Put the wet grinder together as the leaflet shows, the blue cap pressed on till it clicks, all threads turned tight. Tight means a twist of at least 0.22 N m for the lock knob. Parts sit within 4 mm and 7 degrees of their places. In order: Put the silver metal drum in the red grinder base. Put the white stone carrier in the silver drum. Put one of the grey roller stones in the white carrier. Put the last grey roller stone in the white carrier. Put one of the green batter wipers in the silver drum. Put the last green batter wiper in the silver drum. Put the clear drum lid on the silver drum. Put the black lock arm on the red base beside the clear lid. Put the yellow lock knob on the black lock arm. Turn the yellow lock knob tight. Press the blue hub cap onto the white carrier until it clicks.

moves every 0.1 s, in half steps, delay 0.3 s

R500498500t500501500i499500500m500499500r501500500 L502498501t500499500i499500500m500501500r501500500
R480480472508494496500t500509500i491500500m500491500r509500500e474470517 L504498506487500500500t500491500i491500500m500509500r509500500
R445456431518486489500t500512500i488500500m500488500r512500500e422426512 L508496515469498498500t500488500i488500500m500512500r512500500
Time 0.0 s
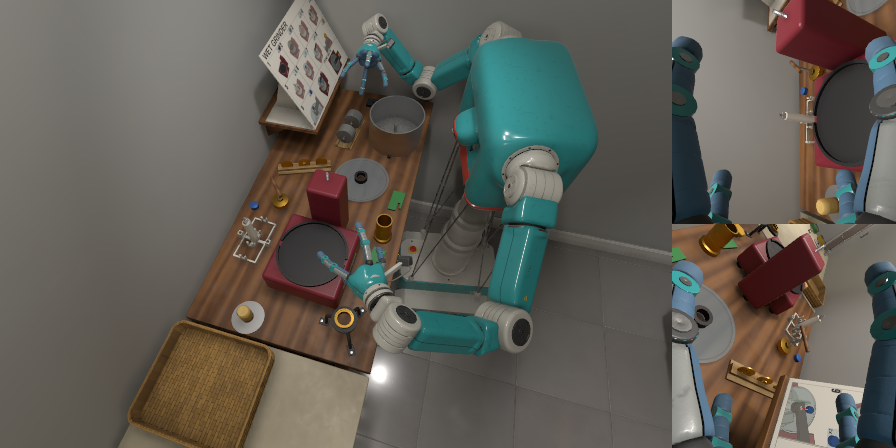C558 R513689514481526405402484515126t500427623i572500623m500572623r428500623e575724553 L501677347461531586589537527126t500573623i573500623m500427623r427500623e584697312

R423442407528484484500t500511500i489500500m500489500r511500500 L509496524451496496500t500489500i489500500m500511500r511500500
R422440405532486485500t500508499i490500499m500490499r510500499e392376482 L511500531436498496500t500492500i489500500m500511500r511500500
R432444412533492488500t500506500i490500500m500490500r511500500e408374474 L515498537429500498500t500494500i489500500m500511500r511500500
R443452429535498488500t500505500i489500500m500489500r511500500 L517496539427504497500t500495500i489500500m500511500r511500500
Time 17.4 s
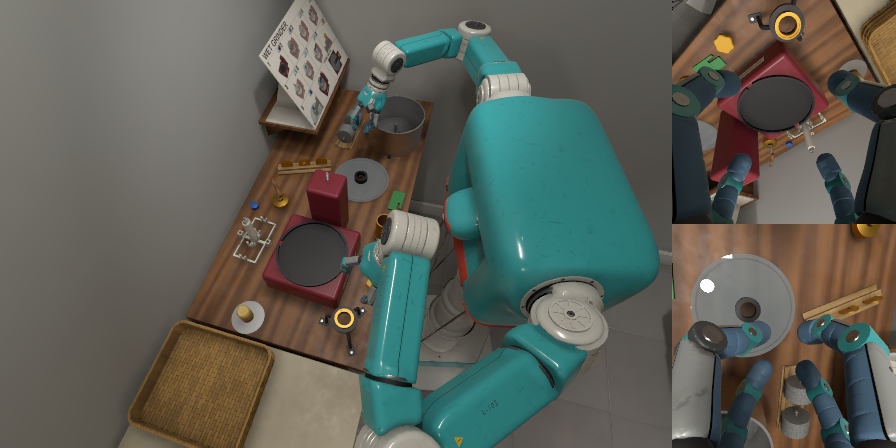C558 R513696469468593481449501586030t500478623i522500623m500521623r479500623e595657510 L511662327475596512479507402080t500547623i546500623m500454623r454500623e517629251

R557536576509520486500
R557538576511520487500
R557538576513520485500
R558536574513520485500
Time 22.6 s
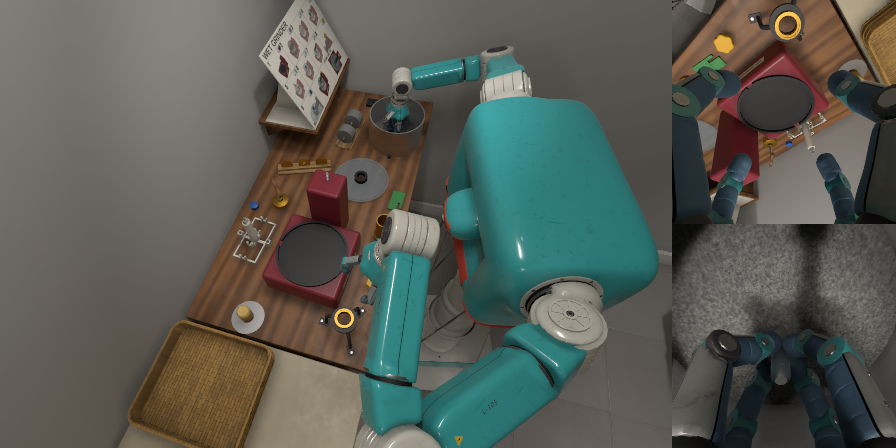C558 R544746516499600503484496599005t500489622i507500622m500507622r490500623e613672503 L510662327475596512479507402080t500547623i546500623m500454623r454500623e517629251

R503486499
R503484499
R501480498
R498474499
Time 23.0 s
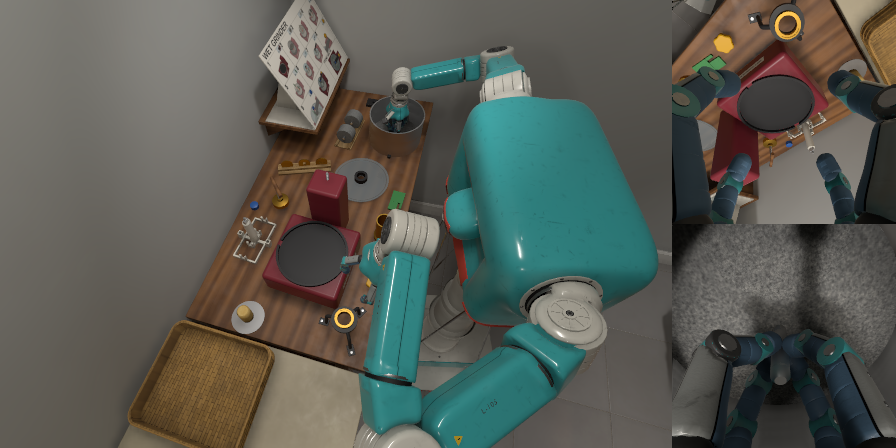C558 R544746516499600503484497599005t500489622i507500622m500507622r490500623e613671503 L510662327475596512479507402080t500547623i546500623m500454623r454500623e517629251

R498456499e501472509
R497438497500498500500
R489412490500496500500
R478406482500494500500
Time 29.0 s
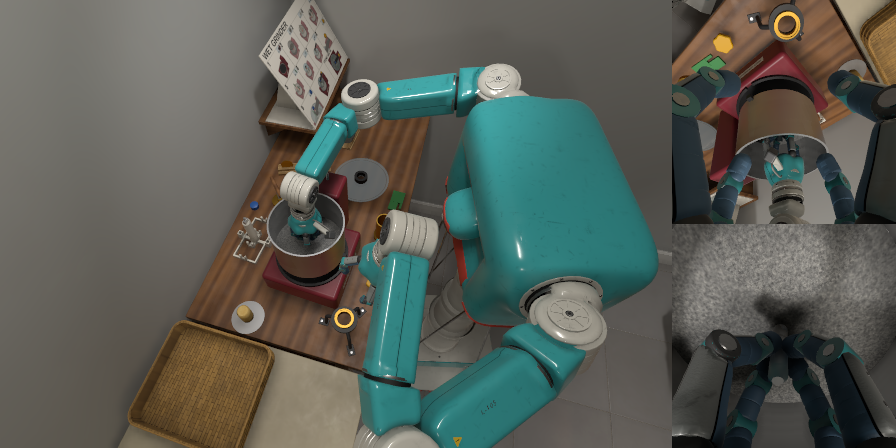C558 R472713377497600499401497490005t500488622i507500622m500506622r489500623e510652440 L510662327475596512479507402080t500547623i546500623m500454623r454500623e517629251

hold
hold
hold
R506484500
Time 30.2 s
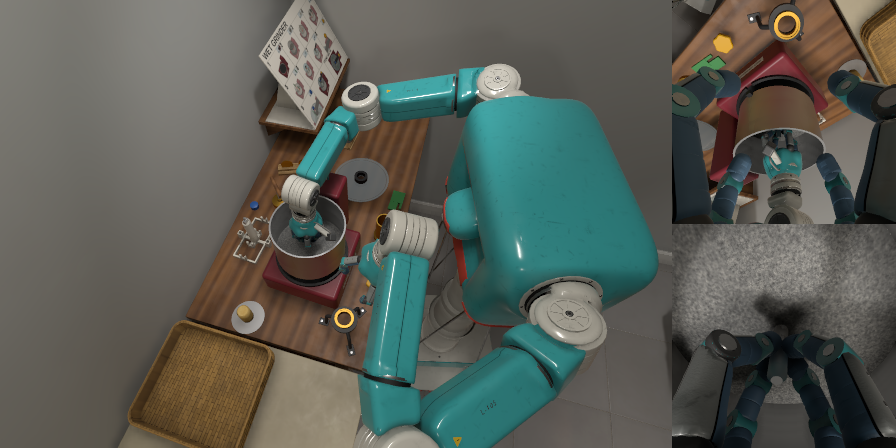C558 R472715377497600498401497489005t500489622i507500622m500506622r489500623e510653440 L510662327475596512479507402080t500547623i546500623m500454623r454500623e517629251

R503506499e501508496
R503504497e500504494
R505498497e499502496
R504488499e497496497
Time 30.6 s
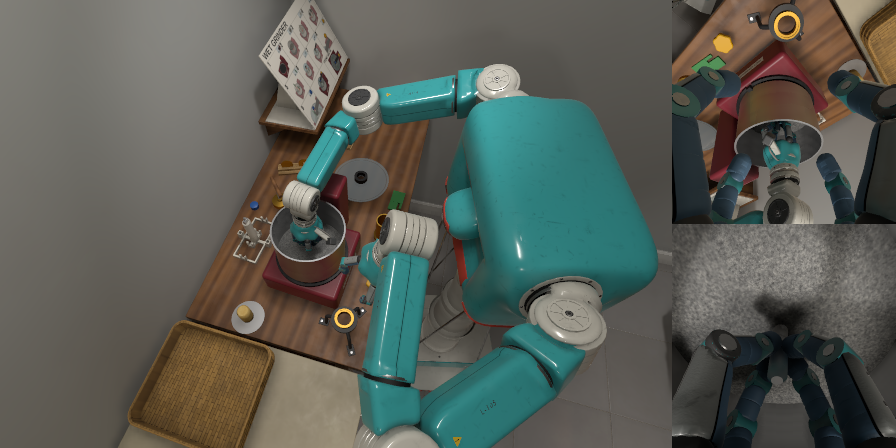C558 R471720377497600498401497489005t500488622i507500622m500506622r489500623e511656439 L510662327475596512479507402080t500547623i546500623m500454623r454500623e517629251

Re498498499
hold
hold
R504498501t500525481i466500468m500467469r537500467
Rt500510495i486500492m500487492r515500492
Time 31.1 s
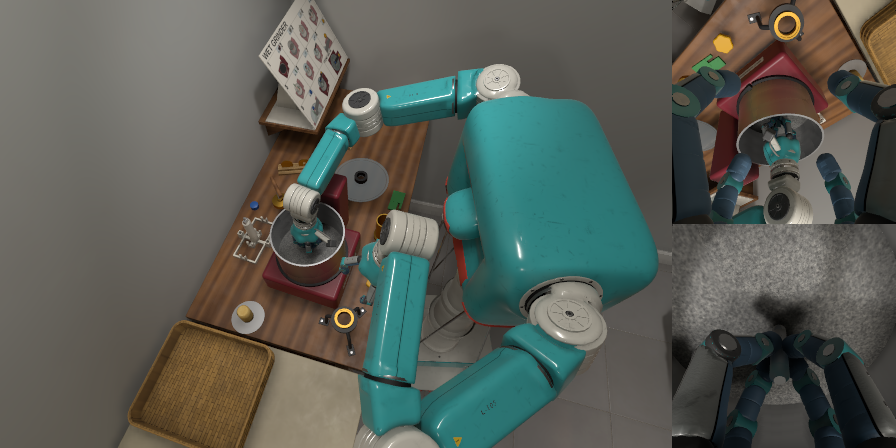C558 R472721376497600499401497489005t500488622i507500622m500506622r489500623e511657438 L510662327475596512479507402080t500547623i546500623m500454623r454500623e517629251

Rt500499500i501500500m500501500r499500500
Rt500498500i502500500m500502500r498500500
Rt500497499i502500499m500502499r497500499
R504494501t500497499i503500499m500503499r497500499
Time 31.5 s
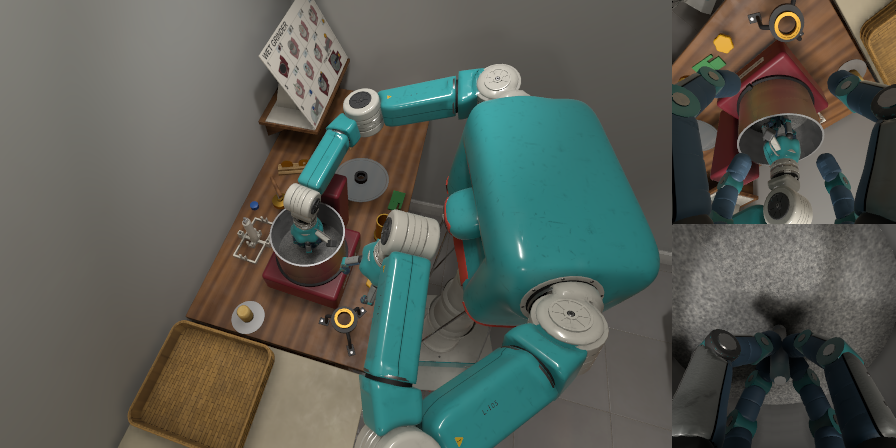C558 R472721376497600498401497489007t500487623i508500623m500508623r488500624e511657438 L510662327475596512479507402080t500547623i546500623m500454623r454500623e517629251

R504474501t500487500i516500499m500516500r486500499e495480503
R504450499t500483501i523500500m500523501r482500500
R504438499t500488501i518500501m500519501r485500500
R504434501m500511501
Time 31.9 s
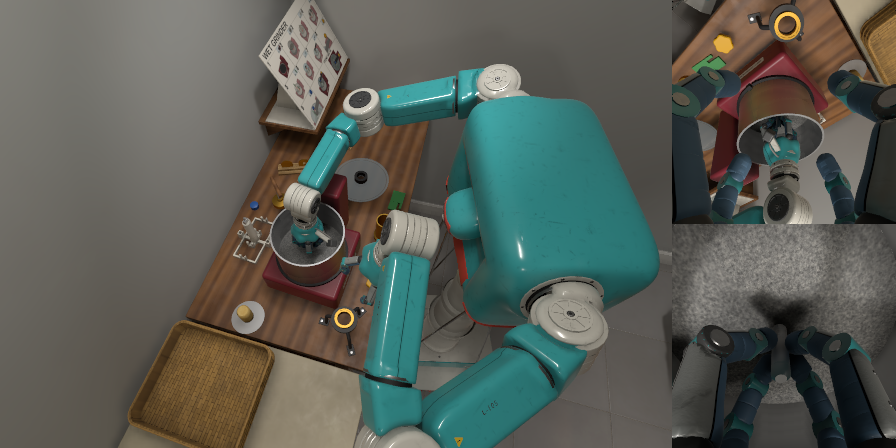C558 R472719376497600498401497489018t500482622i513500622m500513622r483500623e511655439 L510662327475596512479507402080t500547623i546500623m500454623r454500623e517629251

R504432501t500499500r497500500
R503434503499500502500m500501500
R497446516497504510500
R488456530494508519500
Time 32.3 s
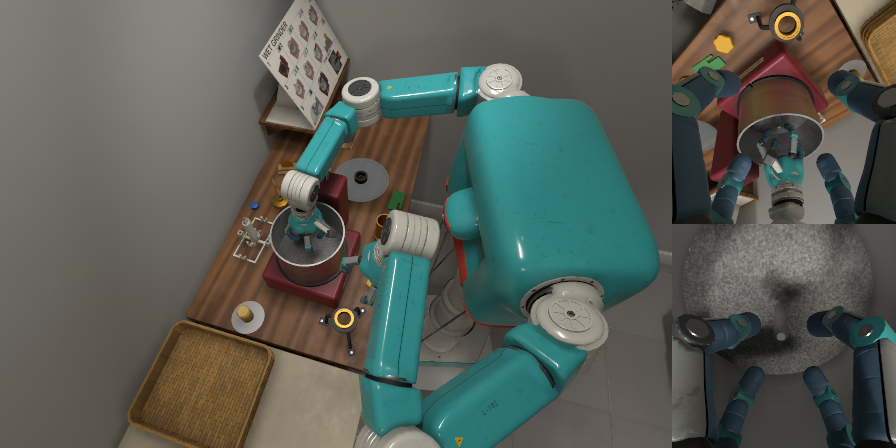C558 R472706376497600498401497489048t500470623i531500623m500531623r469500623e509648440 L510662327475596512479507402080t500547623i546500623m500454623r454500623e517629251

R477462543490510524500
R471464549489514528500
R467466556489518528500
R462466563488522523500
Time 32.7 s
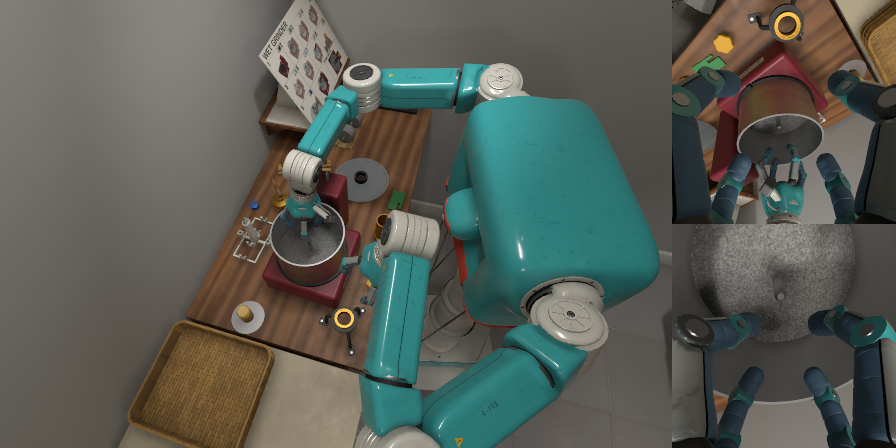C558 R469696382484599494401484495048t500469623i531500623m500531623r469500623e511643450 L510662327475596512479507402080t500547623i546500623m500454623r454500623e517629251

R454472575491526516500e523486558
R452480583493528508500
R456496589494530504500
R461510593495532503500
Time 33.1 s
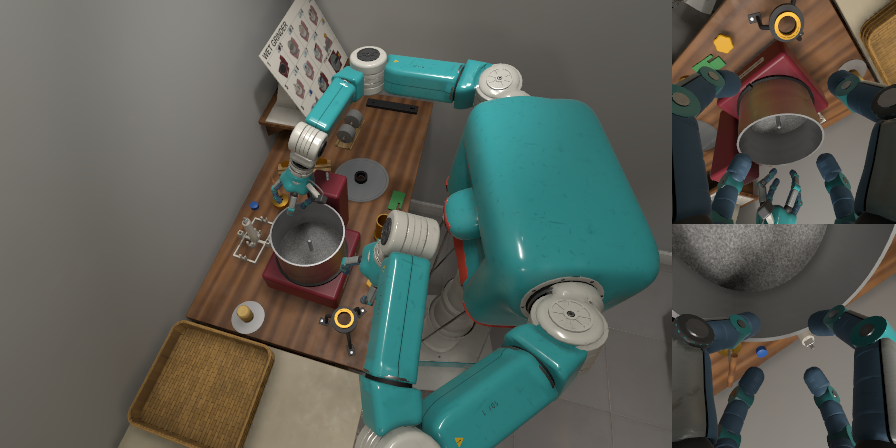C558 R460689396466594491406468513048t500469623i531500623m500531623r469500623e515641463 L510661327475596512479507402080t500547623i546500623m500454623r454500623e517629251

R469522593496532501500
R476532591496532499500
R481540589497530497500
R485542590499528497500
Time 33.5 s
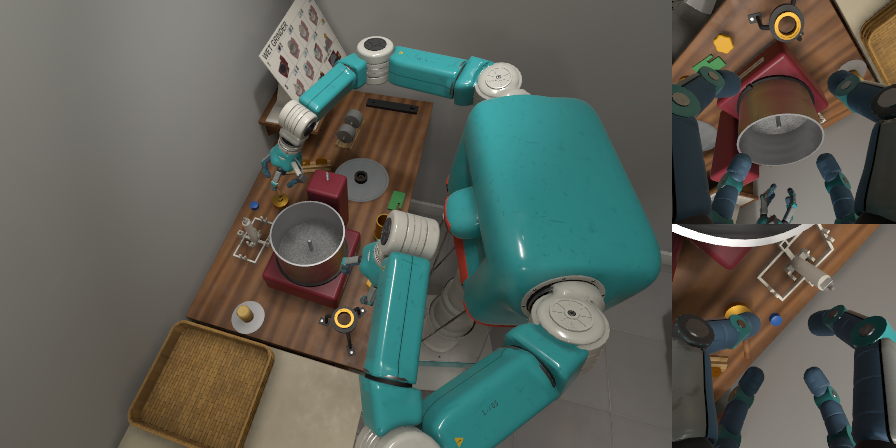C558 R450692419463593496413467538048t500469623i531500623m500531623r469500623e520642472 L510662327475596512479507402080t500547623i546500623m500454623r454500623e517629251

R490544587499524496500e517512525
R492544584498522493500
R495536572497516495500
R497526554499510497500
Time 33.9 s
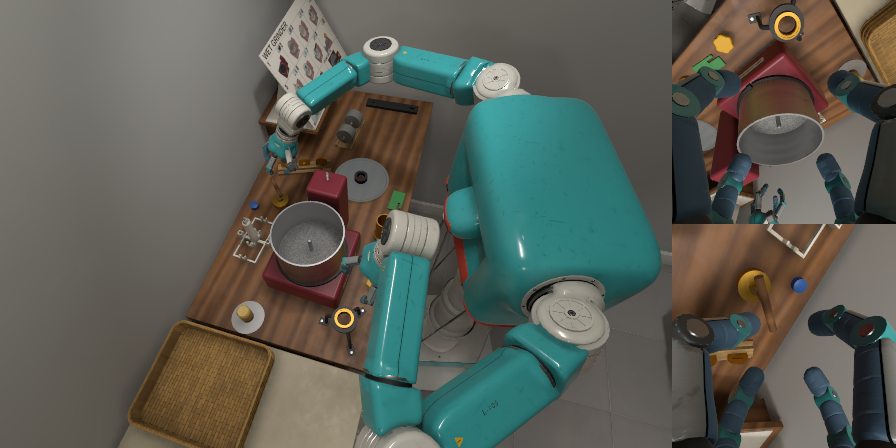C558 R447701436465594502421470554048t500469623i531500623m500531623r469500623e524646478 L510662327475596512479507402080t500547623i546500623m500454623r454500623e517629251

R501514530501506498500
hold
hold
hold
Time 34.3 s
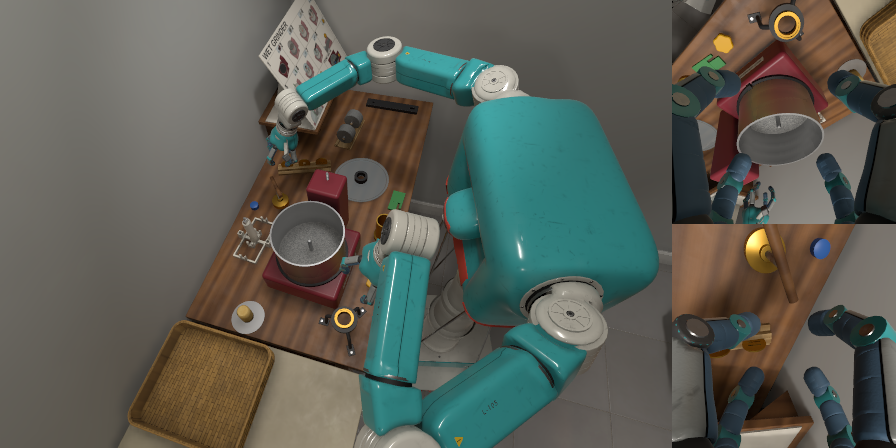C558 R446708448469595503425473561048t500469623i531500623m500531623r469500623e526649480 L510661327475596512479507402080t500547623i546500623m500454623r454500623e517629251

hold
hold
R501498498
hold
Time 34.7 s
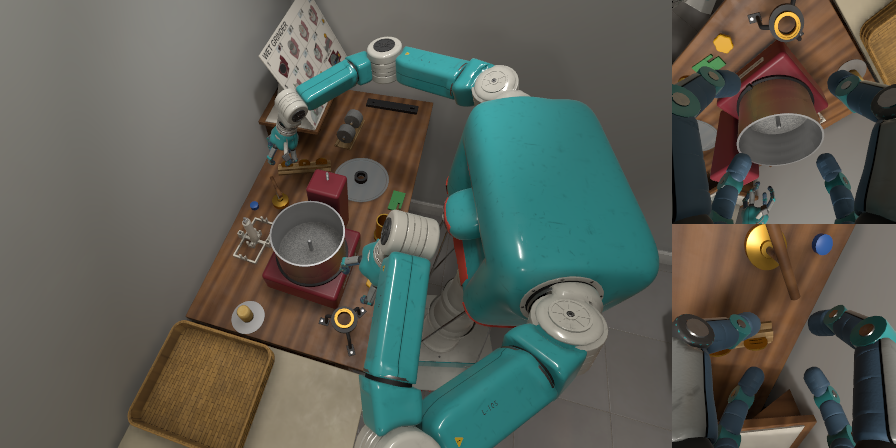C558 R446708448469595504426473561048t500469623i531500623m500531623r469500623e526649480 L510662327475596512479507402080t500547623i546500623m500454623r454500623e517629251

hold
hold
B500500504
B500500516
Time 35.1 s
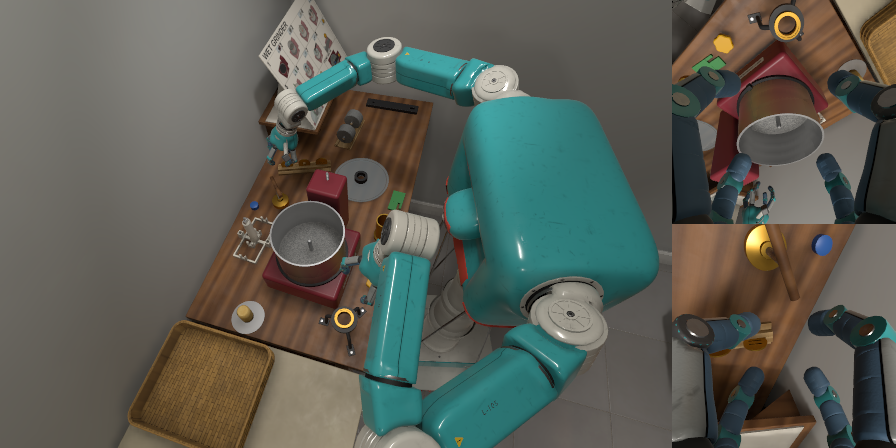C558 R446708448469595504426473561048t500469623i531500623m500531623r469500623e526649480 L510662327475596512479507402080t500547623i546500623m500454623r454500623e517629251

B500500535
R501496496 B500501551
L503498497 B500502559
R499500497 B500504563
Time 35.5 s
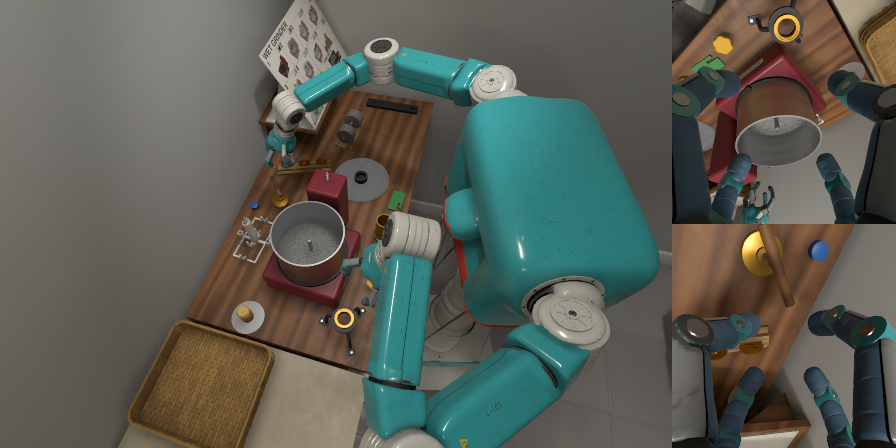C558 R442708442468595502423473557048t500469623i531500623m500531623r469500623e521649478 L512662324475596511484507402080t500547623i546500623m500454623r454500623e522629248

R499500497 B500506562
B500508553
B501511538
R501498504 B501512522
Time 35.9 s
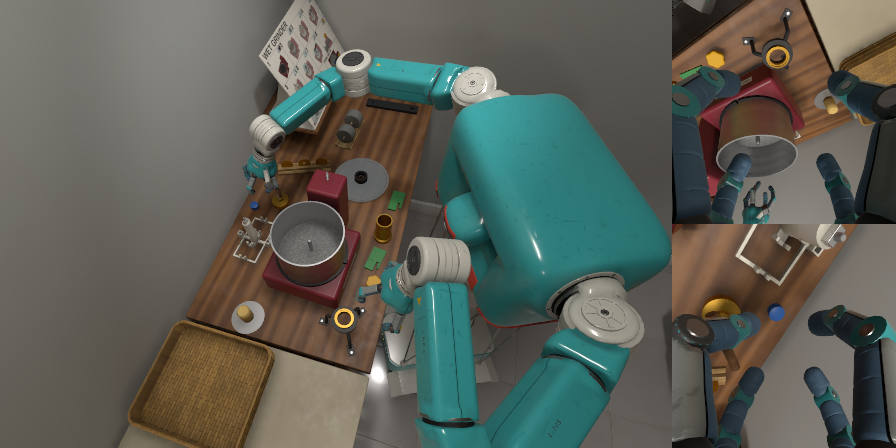C558 R429708410469595496413473541048t500469623i531500623m500531623r469500623e500649463 L522662310473596506504507400080t500547623i546500623m500454623r454500623e544629239

hold
R504496508 L503496503
hold
L502498501
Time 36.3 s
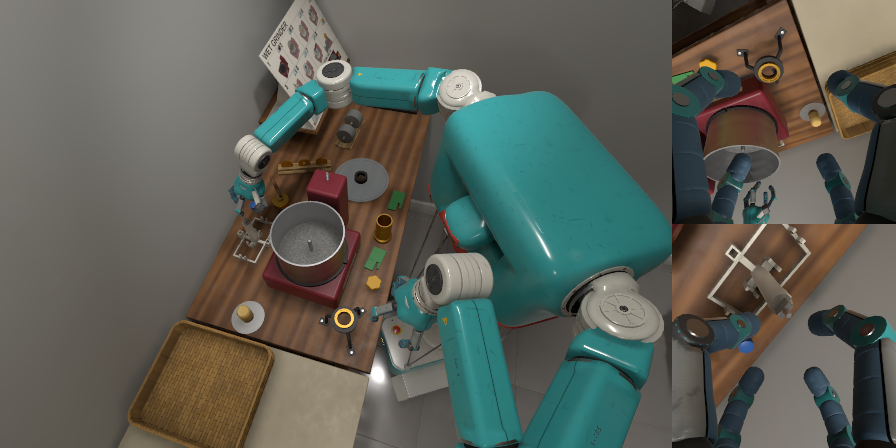C558 R426708403469595494411473536048t500469623i531500623m500531623r469500623e493649458 L524662307473596504509507401080t500547623i546500623m500454623r454500623e553629236

hold
hold
hold
R502510501 B500500500
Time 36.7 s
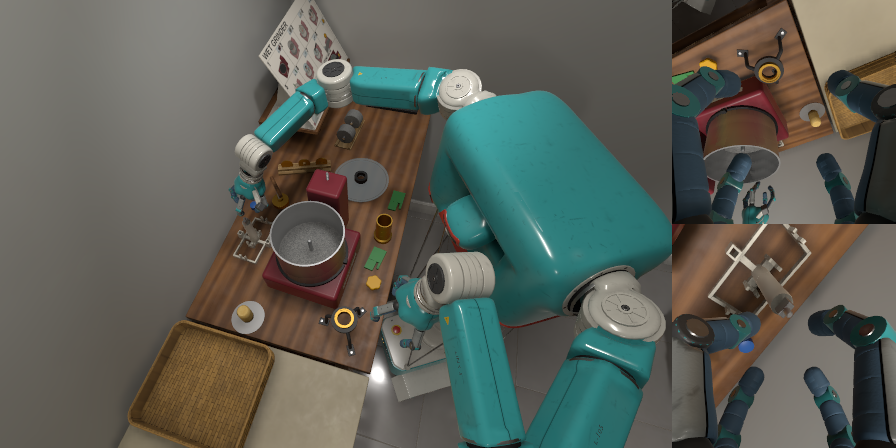C558 R426708403469595494411473536048t500469623i531500623m500531623r469500623e493649458 L524662307473596504509507401080t500547623i546500623m500454623r454500623e553629236

R500524500
R503528499
R502524501
R500514500
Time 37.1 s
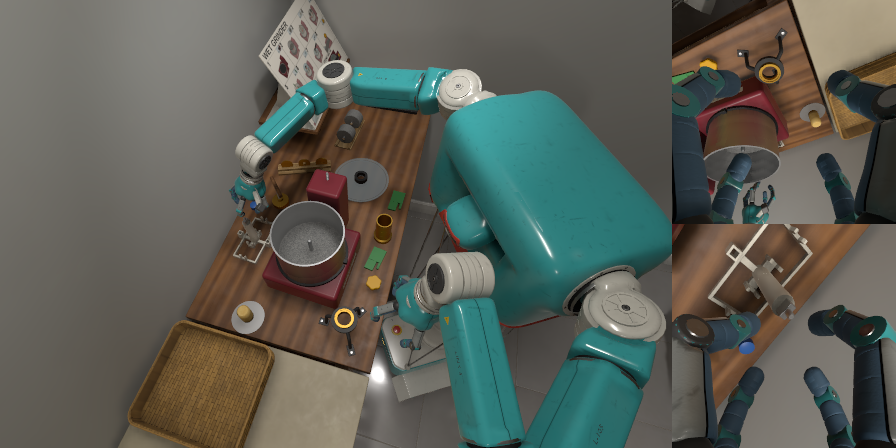C558 R427711402469595494410473536048t500469623i531500623m500531623r469500623e493650457 L525662307473596504510507401080t500547623i546500623m500454623r454500623e554629237

R501502503
hold
hold
R494518498
